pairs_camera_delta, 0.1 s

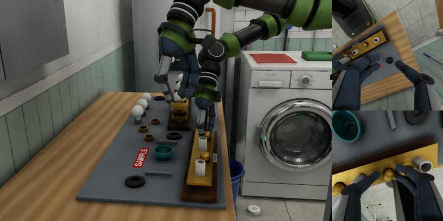R 115 66 1003, 1 94 33, 35 -31 88, 33, tips 0 -25 145, 12 26 147, -12 24 147. L 25 -38 714, 1 94 33, -67 25 -70, 33, tips 0 25 145, 12 -25 147, -12 -25 147. Base. Camera 470, -1 -94 -33

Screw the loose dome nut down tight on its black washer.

R: position x=+0 y=+0 z=+0 rotation rx=+0.0 ry=-0.3 rz=+0.1 grip=-1 thumb thumb_x=+0 thumb_y=+0 thumb_z=+0 index index_x=+0 index_y=-1 index_z=+0 middle middle_x=+0 middle_y=+0 middle_z=+0 | L: position x=+1 y=+0 z=+0 grip=+1 thumb thumb_x=+0 thumb_y=+0 thumb_z=+0 index index_x=+0 index_y=+0 index_z=+0 middle middle_x=+0 middle_y=+0 middle_z=+0 | base forward=+0 left=+0 turn_left=+0.0
